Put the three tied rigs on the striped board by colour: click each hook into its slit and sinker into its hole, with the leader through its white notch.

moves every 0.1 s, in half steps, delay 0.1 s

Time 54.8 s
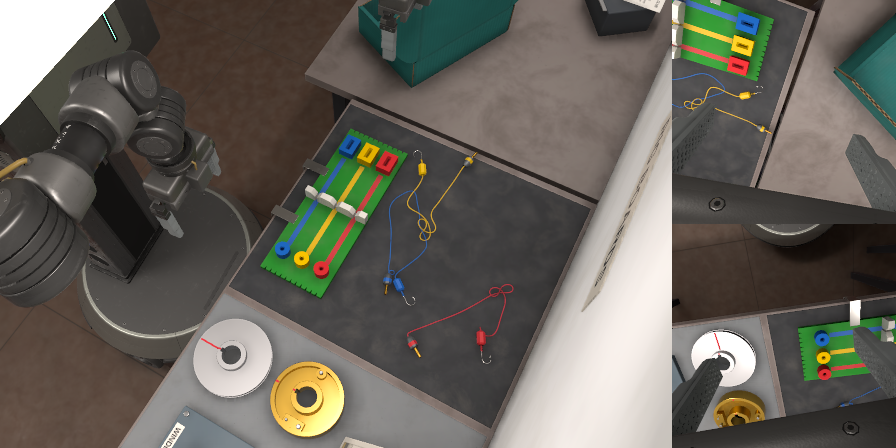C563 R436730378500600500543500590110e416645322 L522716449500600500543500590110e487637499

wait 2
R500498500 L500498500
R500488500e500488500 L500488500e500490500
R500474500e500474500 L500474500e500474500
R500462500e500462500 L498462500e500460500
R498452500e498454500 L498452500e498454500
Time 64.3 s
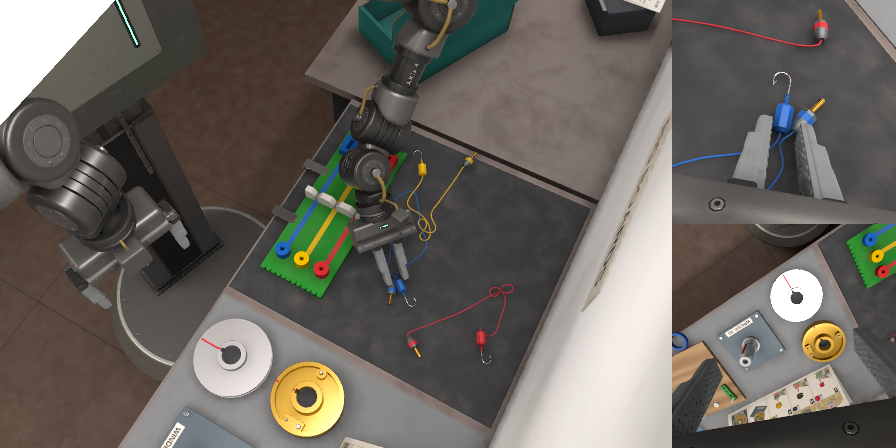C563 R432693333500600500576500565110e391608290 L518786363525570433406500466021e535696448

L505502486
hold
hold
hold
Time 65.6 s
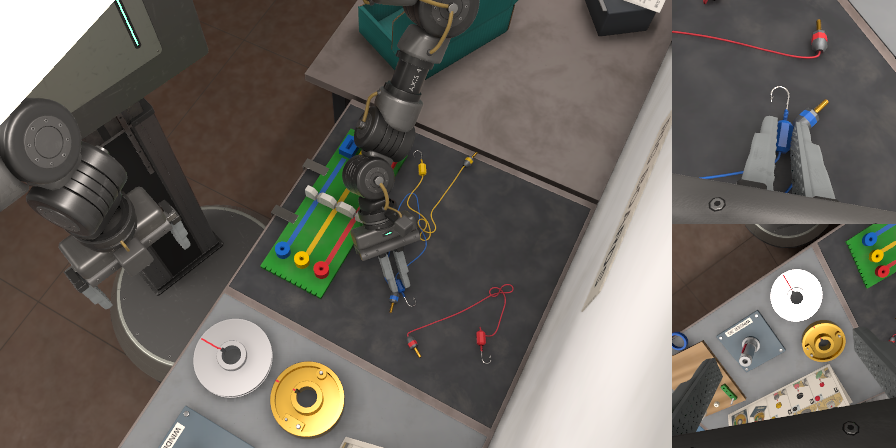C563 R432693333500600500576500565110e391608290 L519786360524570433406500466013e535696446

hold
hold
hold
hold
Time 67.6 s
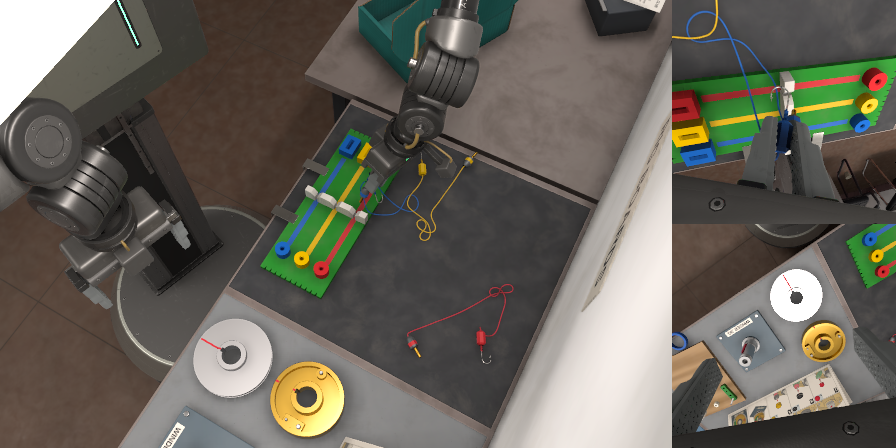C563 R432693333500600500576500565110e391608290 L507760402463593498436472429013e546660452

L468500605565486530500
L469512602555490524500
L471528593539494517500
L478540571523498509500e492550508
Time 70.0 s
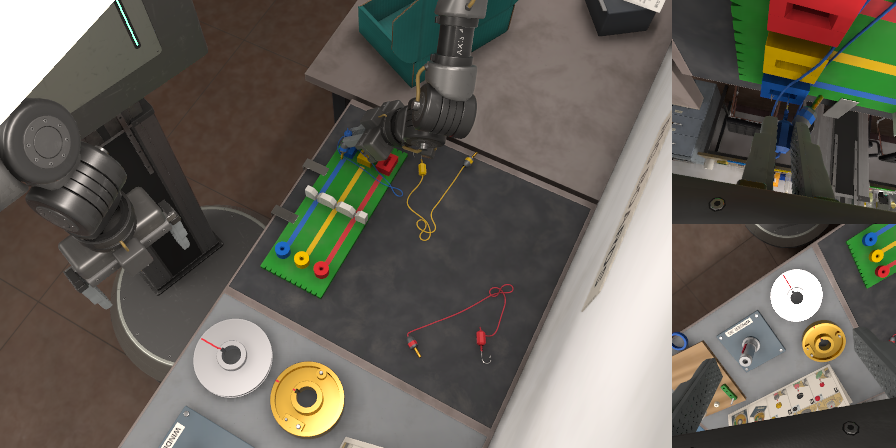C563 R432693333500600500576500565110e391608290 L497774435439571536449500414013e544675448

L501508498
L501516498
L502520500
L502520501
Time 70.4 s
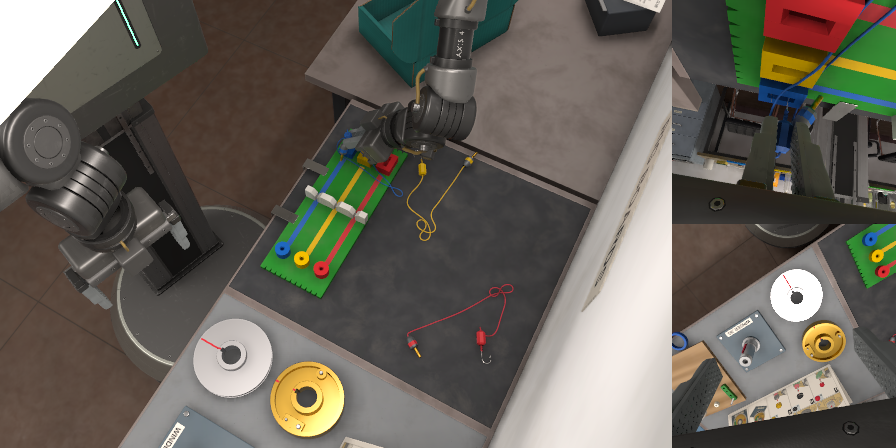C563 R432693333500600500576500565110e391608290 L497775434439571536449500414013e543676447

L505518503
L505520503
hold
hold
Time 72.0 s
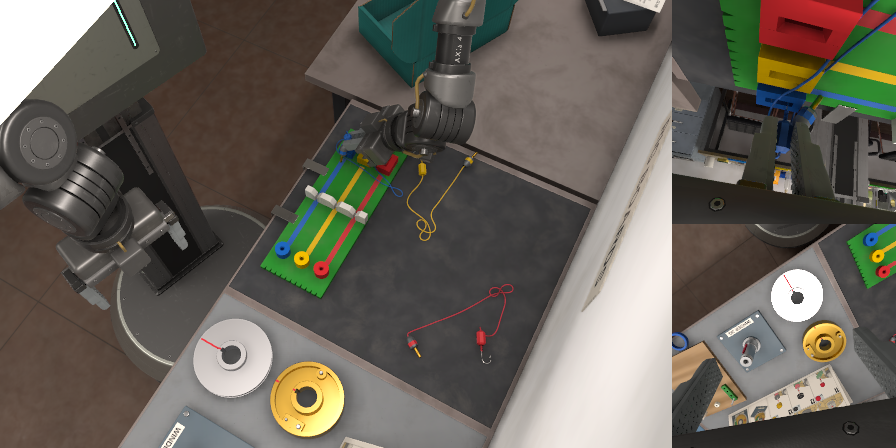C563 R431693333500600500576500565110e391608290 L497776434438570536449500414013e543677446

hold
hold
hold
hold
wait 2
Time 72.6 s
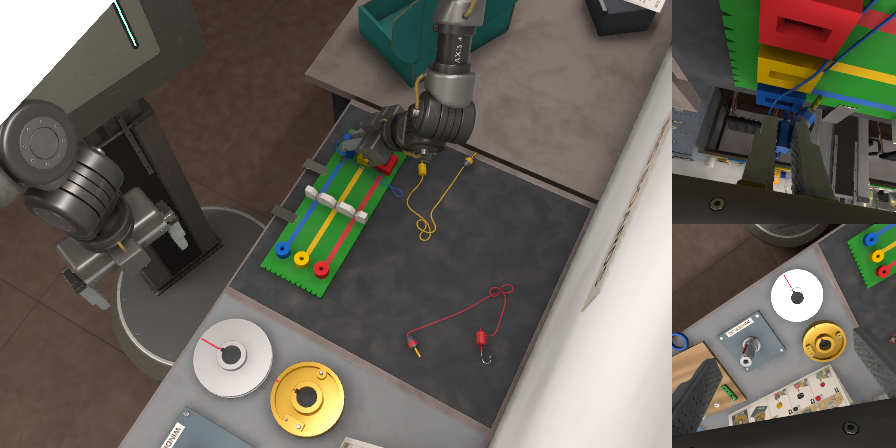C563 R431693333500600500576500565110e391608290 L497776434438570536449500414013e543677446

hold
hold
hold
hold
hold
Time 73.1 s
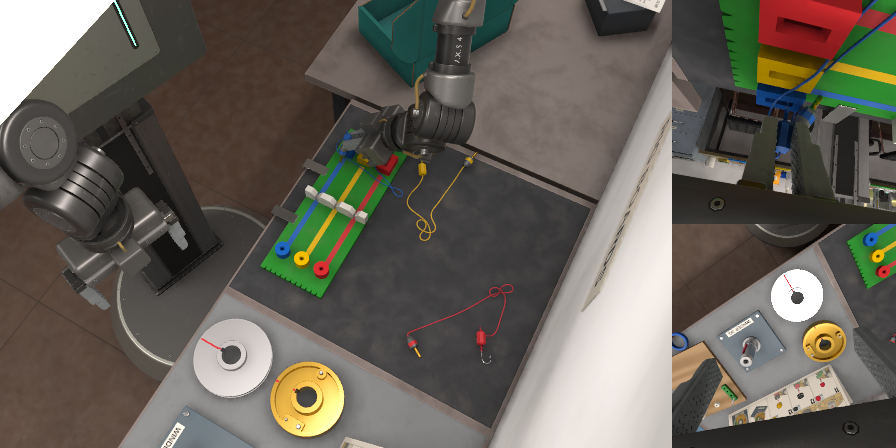C563 R431693333500600500576500565110e391608290 L497776434439570537449500414013e543677446

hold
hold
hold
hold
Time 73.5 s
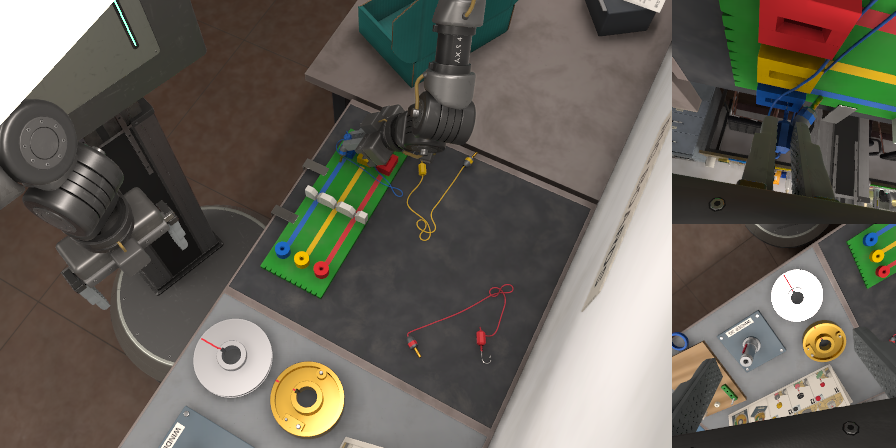C563 R431693333500600500576500565110e391608290 L497776434439570537449500414013e543677446

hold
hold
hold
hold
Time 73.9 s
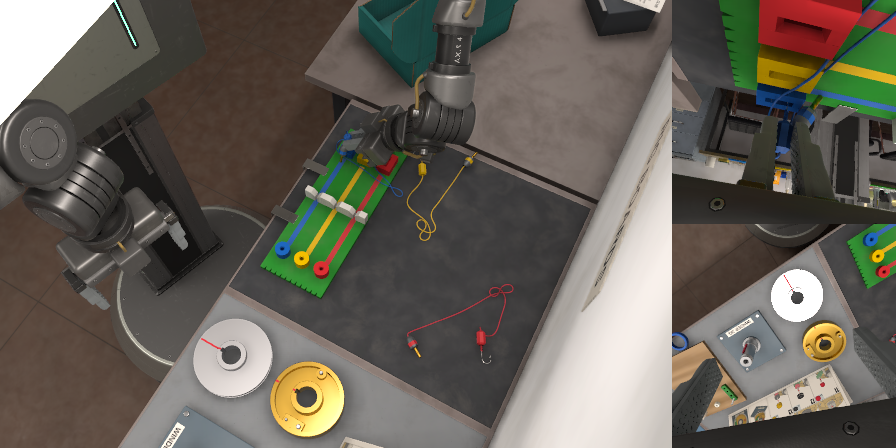C563 R431693333500600500576500565110e391608290 L497776434439570537449500414013e543677446

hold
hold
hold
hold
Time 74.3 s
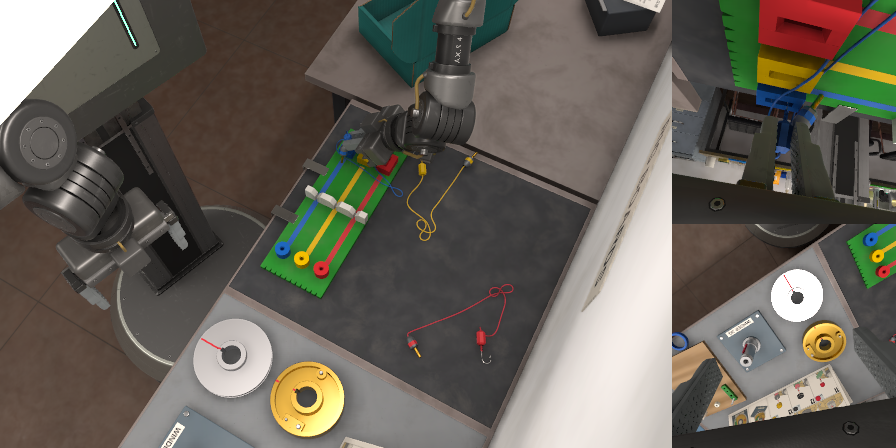C563 R431693333500600500576500565110e391608290 L497776434439570537449500414013e543677446

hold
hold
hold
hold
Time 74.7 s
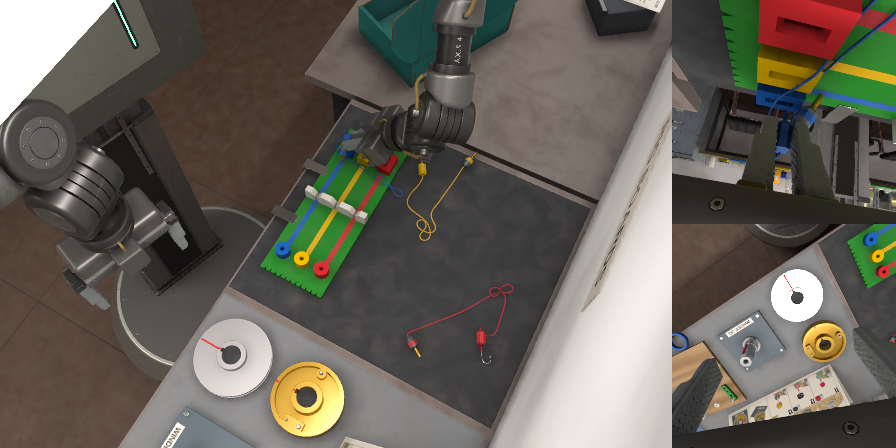C563 R431693333500600500576500565110e391608290 L497776434439570537449500414013e543677446

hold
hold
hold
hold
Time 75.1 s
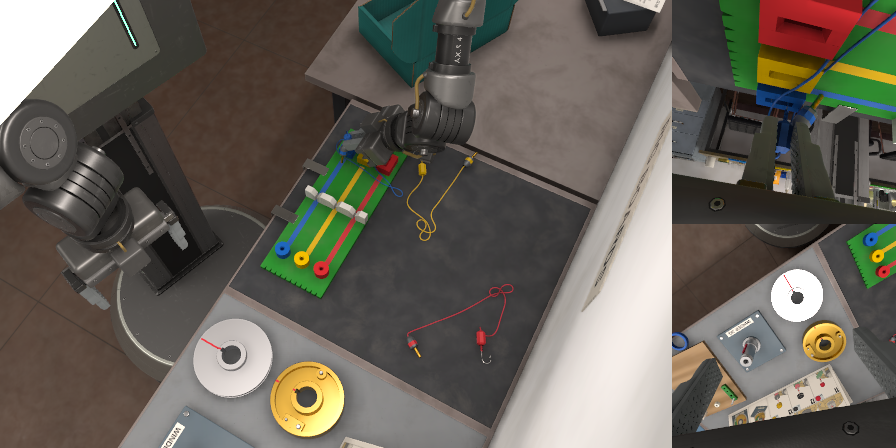C563 R431693333500600500576500565110e391608290 L497776434438570537449500414013e543677446

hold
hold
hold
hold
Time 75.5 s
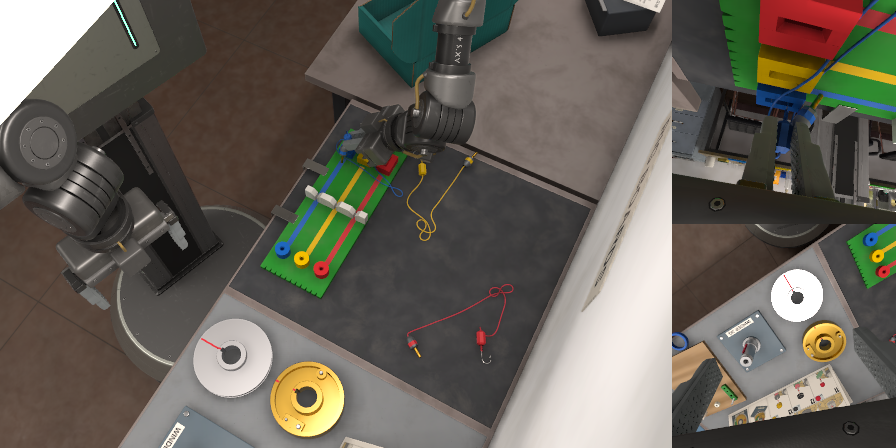C563 R431693333500600500576500565110e391608290 L497776434438570536449500414013e543677446

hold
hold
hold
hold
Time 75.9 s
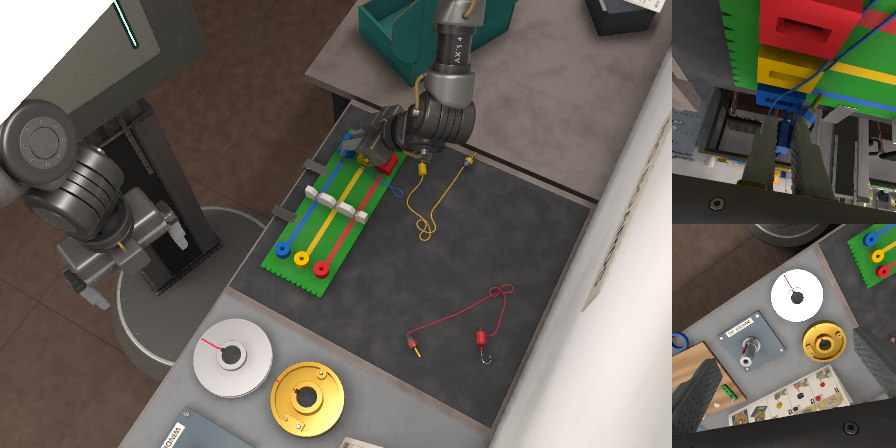C563 R431693333500600500576500565110e391608290 L497776434438570536449500414013e543677446

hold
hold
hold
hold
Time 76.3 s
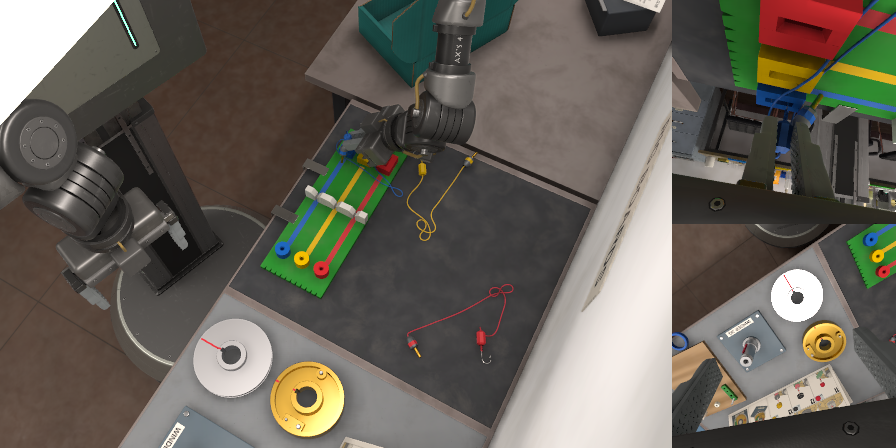C563 R431693333500600500576500565110e391608290 L497776434438570536449500414013e543677446

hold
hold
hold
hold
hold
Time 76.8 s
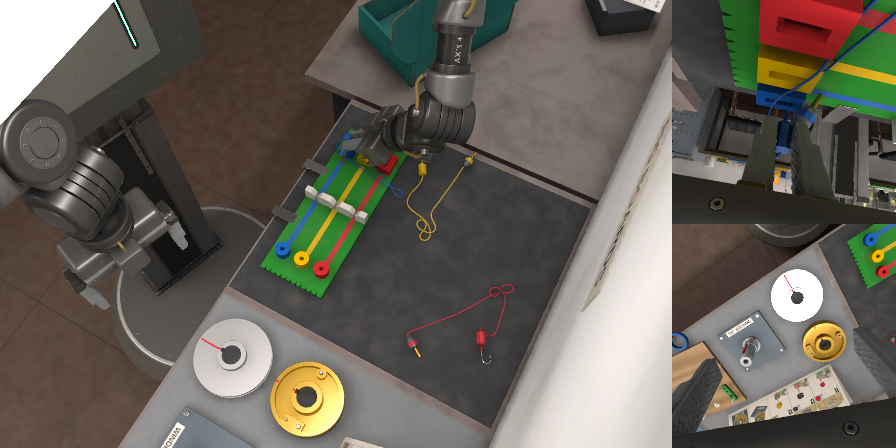C563 R431693333500600500576500565110e391608290 L497776434438570536449500414013e543677446

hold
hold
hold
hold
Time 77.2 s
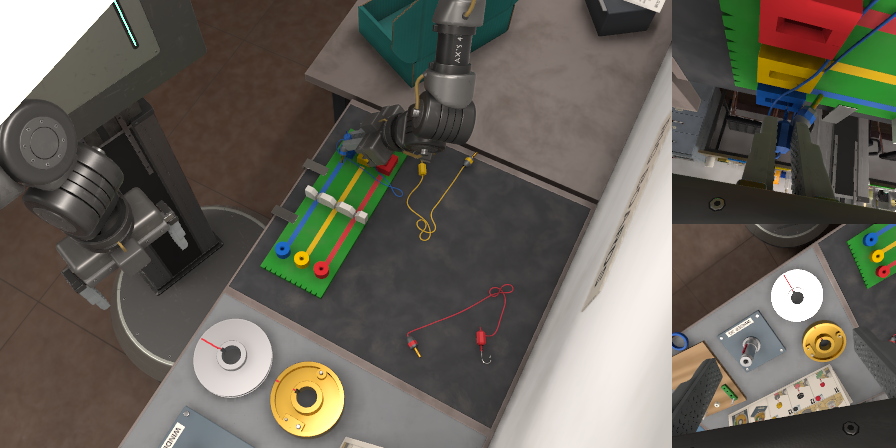C563 R431693333500600500576500565110e391608290 L497776434438570536449500414013e543677446

L502510501
L502500501499500496514
L502498501
hold
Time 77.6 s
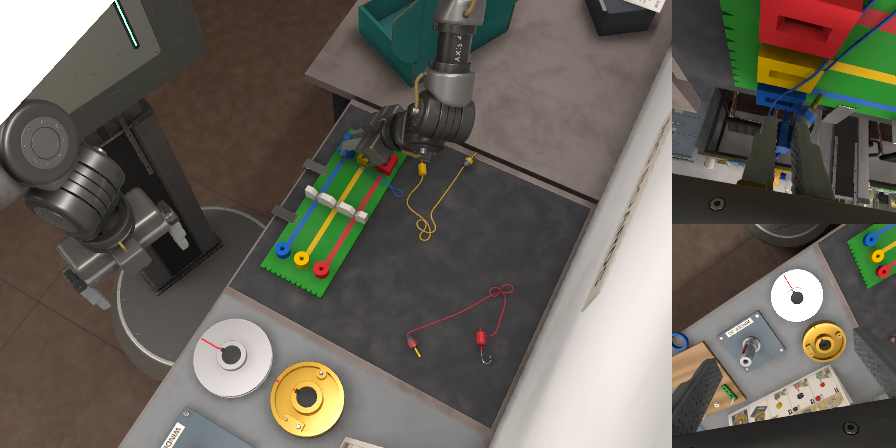C563 R432693333500600500576500565110e391608290 L497776434439570536449500414013e543677446

hold
hold
hold
hold
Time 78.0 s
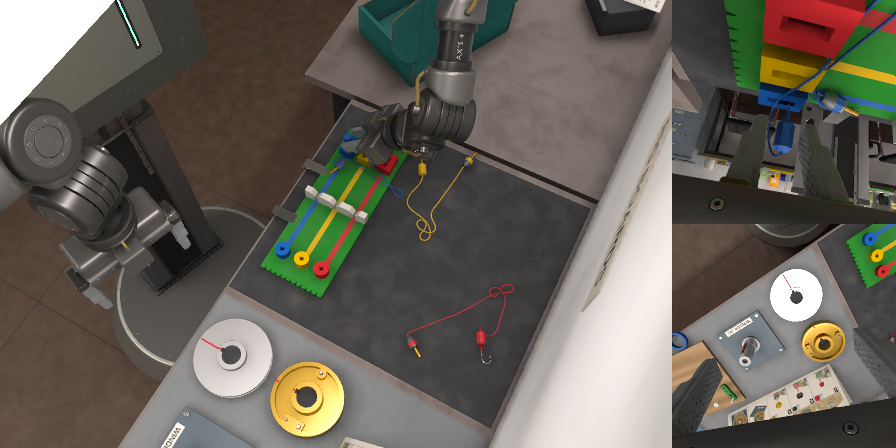C563 R432693333500600500576500565110e391608290 L497775434439571536449500414027e543677447

hold
L507490496
L510478491498502500500
L503466479487510499500
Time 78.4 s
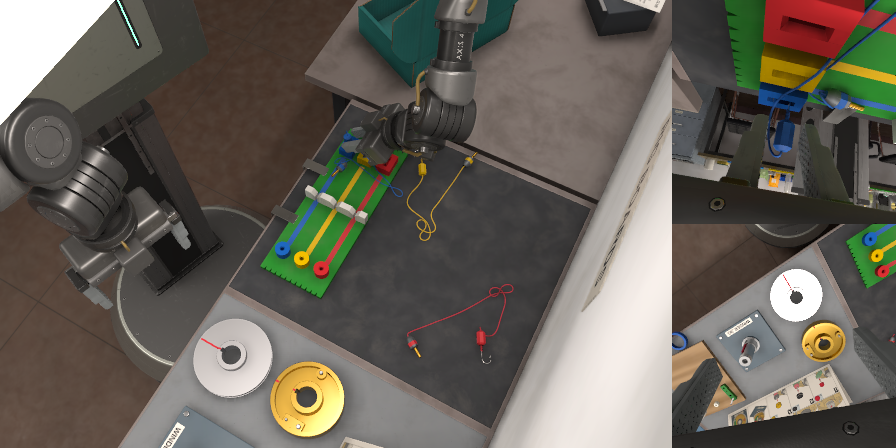C563 R432693333500600500576500565110e391608290 L498775434440571536449500414027e543676447

L493462471475524498500
L489472474456546496500
L489490480441564496497
L488500484435578493500e505476519
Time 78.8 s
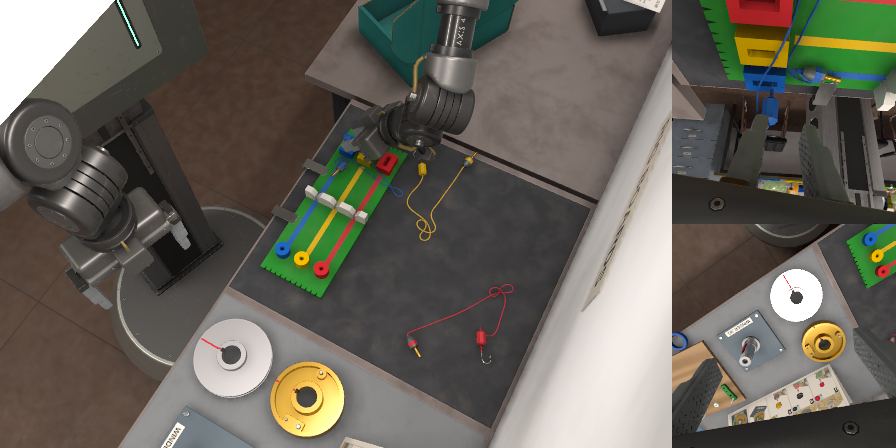C563 R432693333500600500576500565110e391608290 L498768429446578533435487425027e545670448

L488502484436584489500
L488502486443586487500
L488502486449590484495
L488504486456592480500
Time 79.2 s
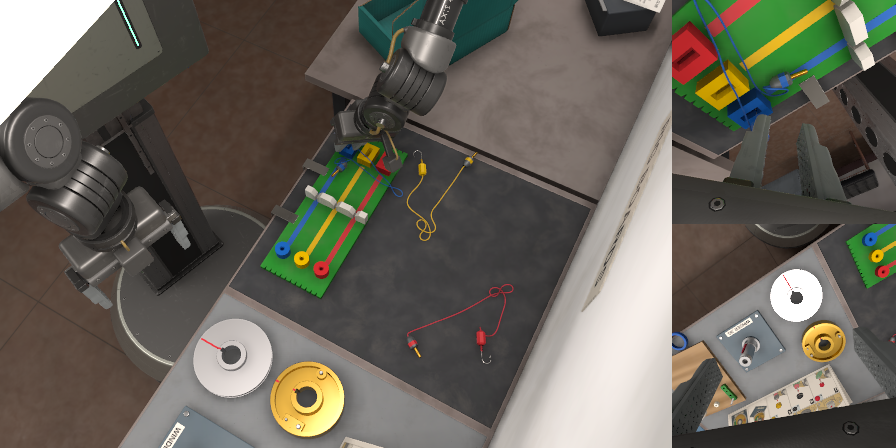C563 R432693333500600500576500565110e391608290 L495768426468592520406471483024e545667452

L488502484459592477500
L490502486467586475500
L488502486475576475497
L482500486486552483500
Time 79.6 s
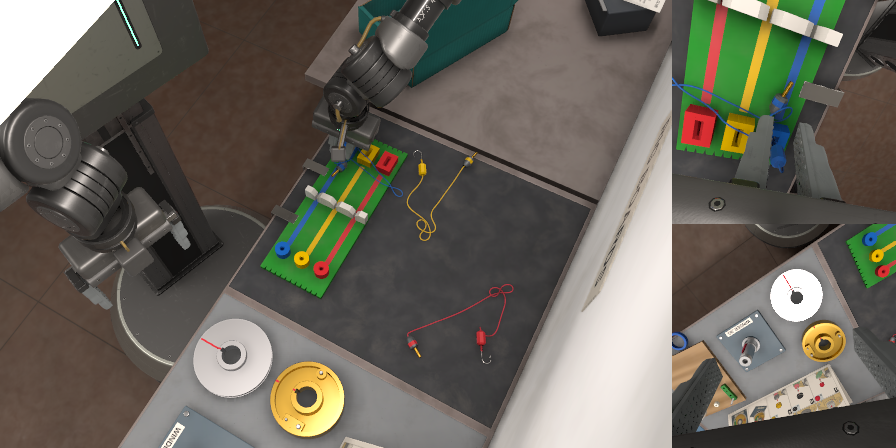C563 R432693333500600500576500565110e391608290 L493769423491599506413489549019e545670449

L478500487494524491500
L486500491497508497500
hold
hold
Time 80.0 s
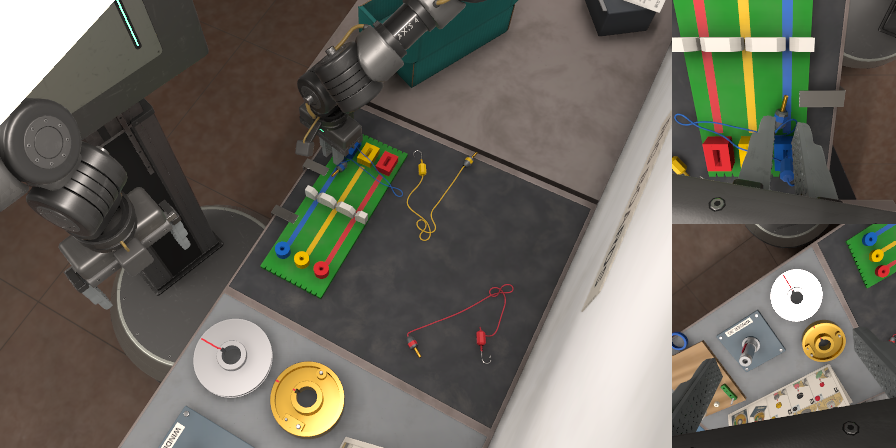C563 R432693333500600500576500565110e391608290 L490769421500600500428500569016e543674440

hold
hold
L500510500
L500522500
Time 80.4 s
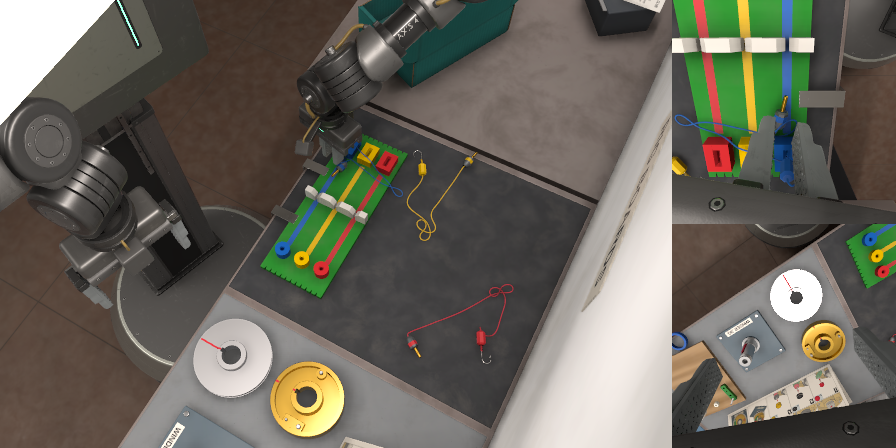C563 R432693333500600500576500565110e391608290 L490769421500600500428500569016e543674440

L500538500
L500546502
L499550502
L498546500
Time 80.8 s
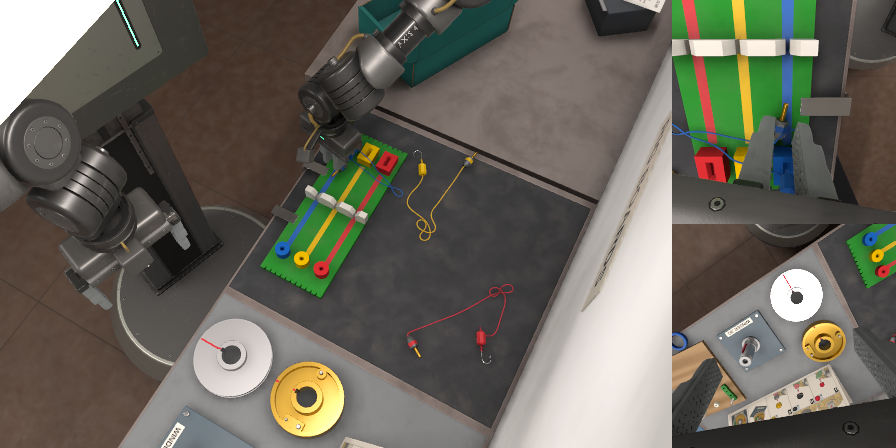C563 R432693333500600500576500565110e391608290 L490776421500600500428500569016e542679443

L498538500
L500530500
L500520498
L500512500
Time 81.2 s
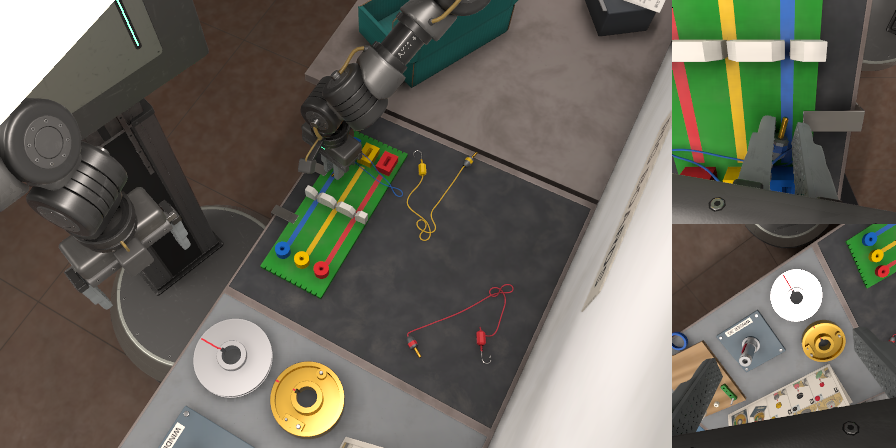C563 R432693333500600500576500565110e391608290 L489784421500600500428500569016e541685446

L500506500500500500500
hold
hold
L500500500500500500484
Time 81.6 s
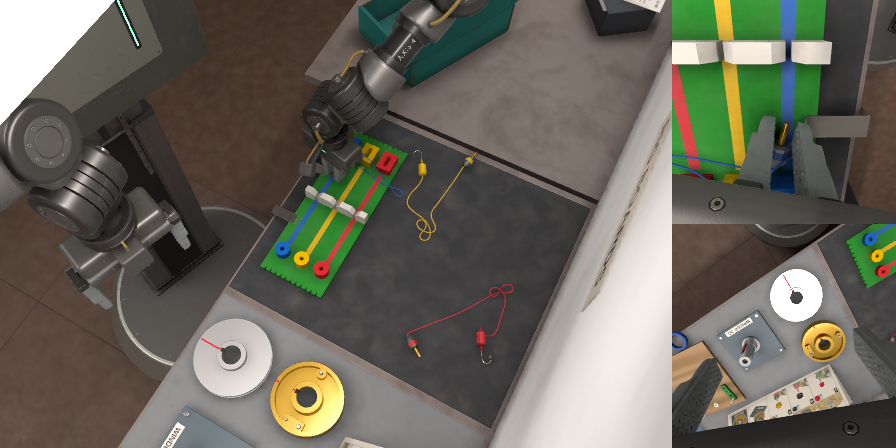C563 R432693333500600500576500565110e391608290 L489786421500600500428500569016e540686446

hold
hold
hold
hold
hold
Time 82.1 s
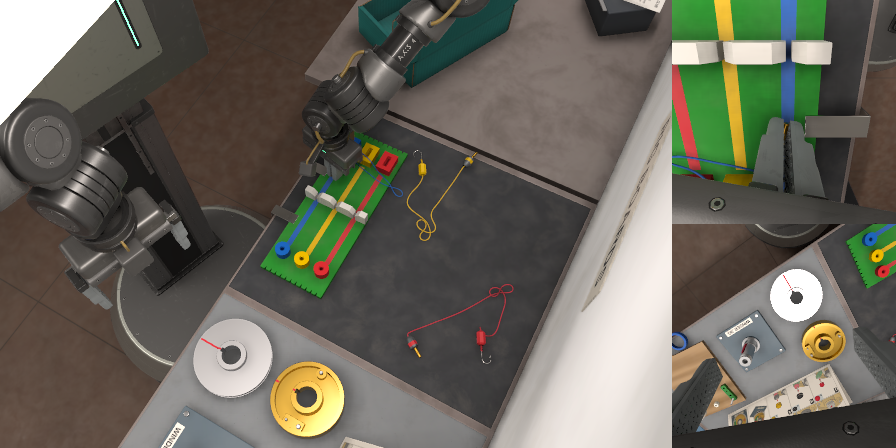C563 R432693333500600500576500565110e391608290 L490786421500600500428500569004e540686446

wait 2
L501486496
L502468491500498500500
L508438482500492500500e513454468
L514418472502482500500e520434456
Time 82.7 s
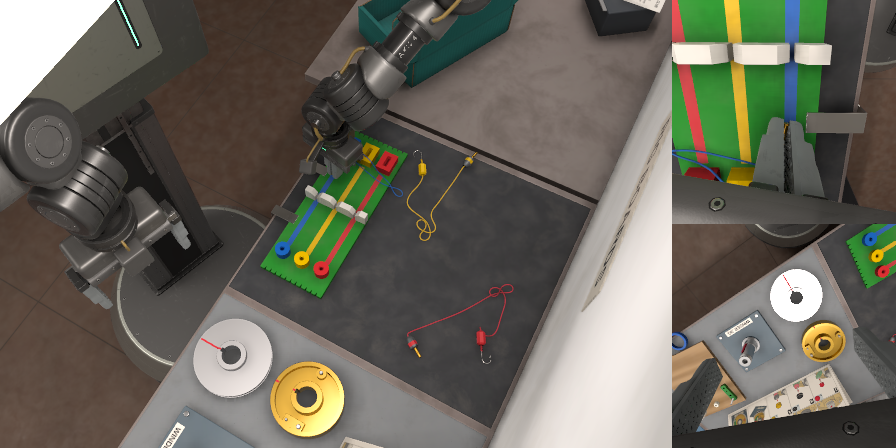C563 R432693333500600500576500565110e391608290 L490783420500600500427500569003e541684445

L527416448502462500500e516424447
L539432425502444500500e511426446
L549464404502434500500
L553496395500432500500
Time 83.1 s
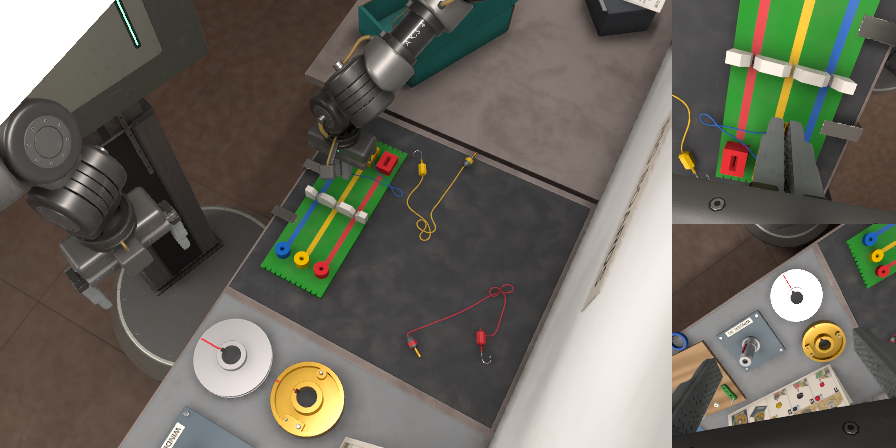C563 R432693333500600500576500565110e391608290 L496766408500600500410500544003e544670436

L556514392500432500500
L557520389500432498500
L554524392500432498500
L553532395498434499500
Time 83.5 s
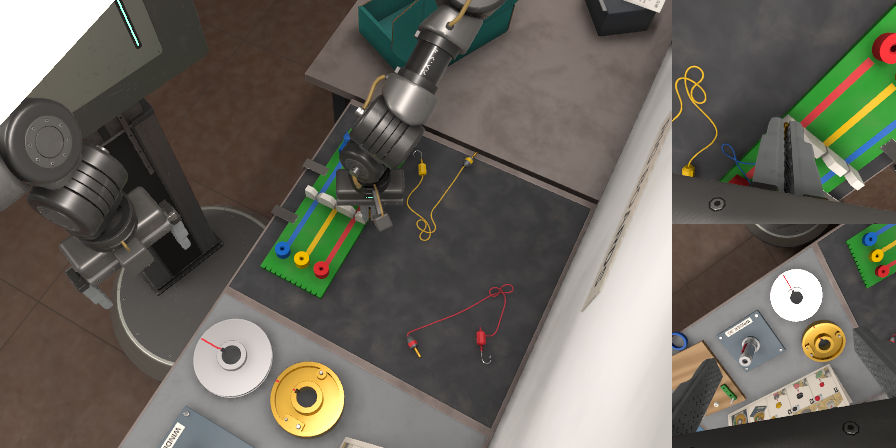C563 R432693333500600500576500565110e391608290 L507769386500600501400500497003e542668426

L546546409498442499500e477526448
L536560427498456499500
L524560455500474498500
L513554476
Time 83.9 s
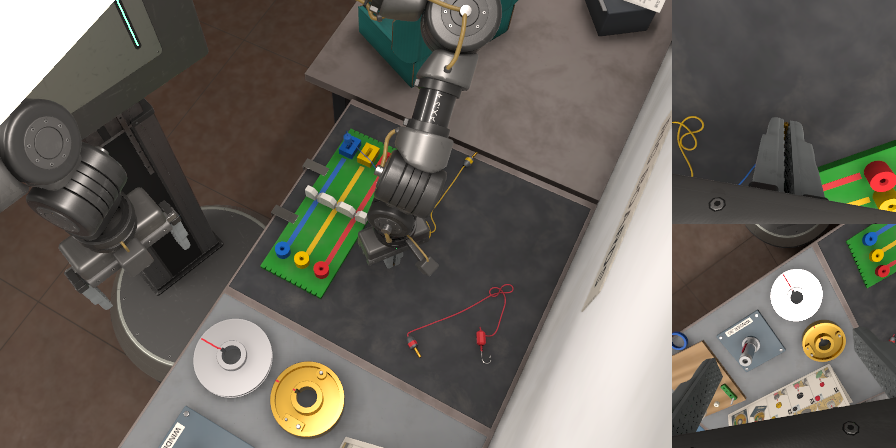C563 R432693333500600500576500565110e391608290 L516779368500600500408500461003e537673415

L507544488500498500500
L502532493
L501520498
L501512498498500500524
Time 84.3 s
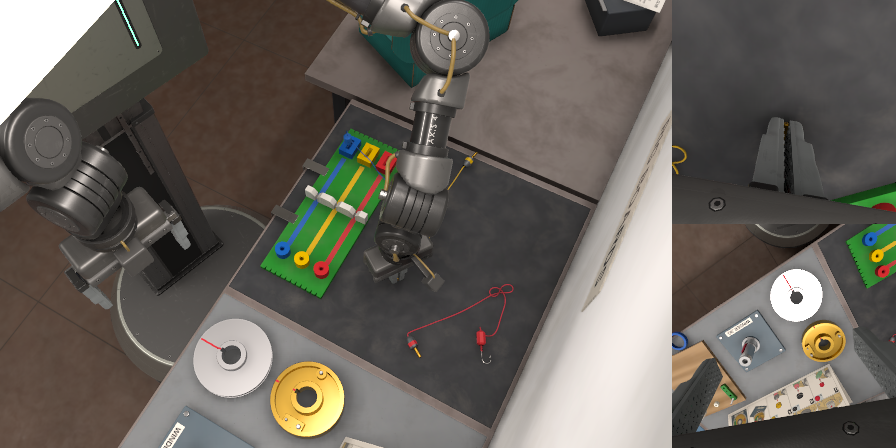C563 R432693333500600500576500565110e391608290 L517786366500600501409500458003e534680411

hold
L500502500500500500500
L498500500
hold
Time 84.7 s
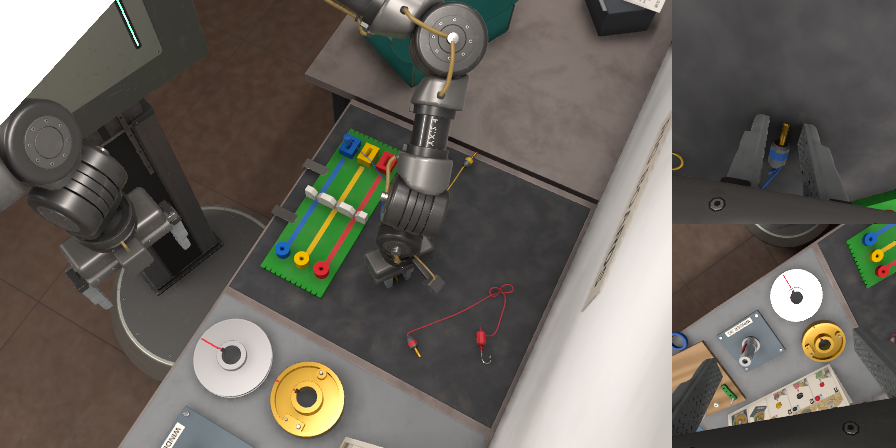C563 R432693333500600500576500565110e391608290 L517788365500600500409500458026e533681411

hold
hold
hold
L500498502493500498500
L499498504486500493500
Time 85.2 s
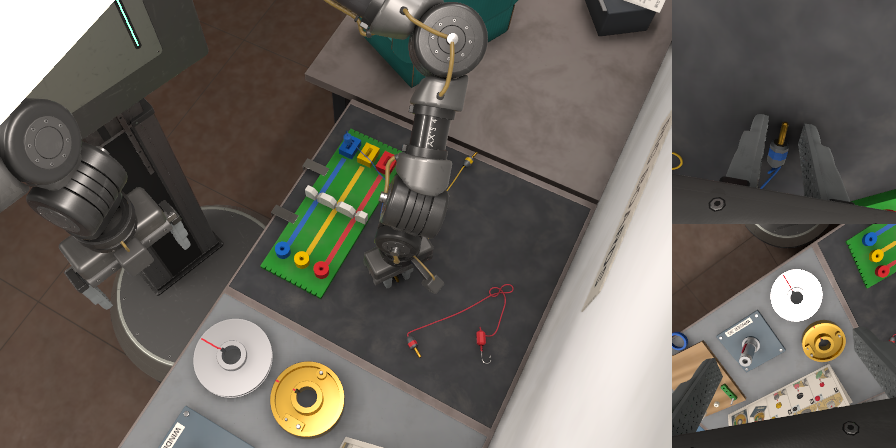C563 R432693333500600500576500565110e391608290 L517788365500600500409500458027e533681411

L496496509472500486500
L497496511460500481500
L495494512452500479500
L495496512447500478500
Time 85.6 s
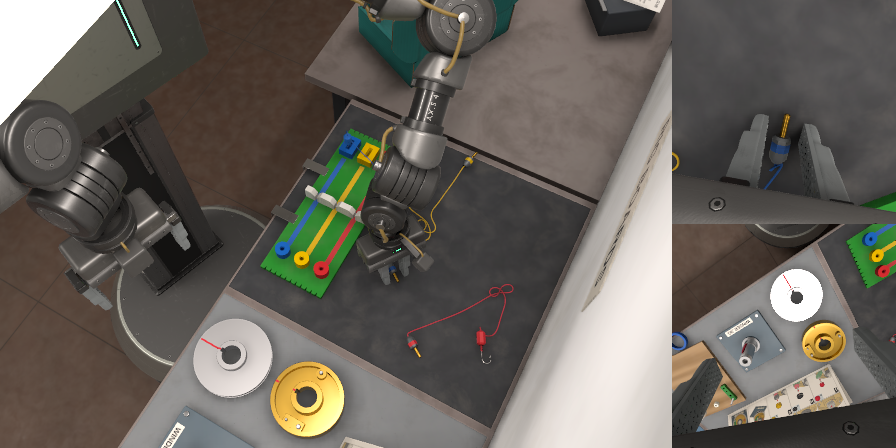C563 R432693333500600500576500565110e391608290 L516787367510597479409500459027e537682422

L495496512449500477500
L497498511454500478500e489554606
L498498509463500482500e483550582
L502500510474500488473
